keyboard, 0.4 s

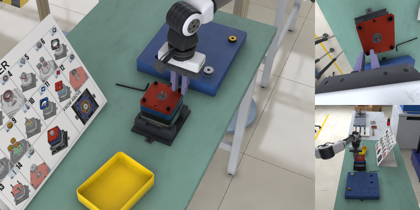R 64 905 903, 0 100 0, -89 0 46, 17. Camera 1024, 0 73 68, 100 -1 0

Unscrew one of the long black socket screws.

> q28 x17
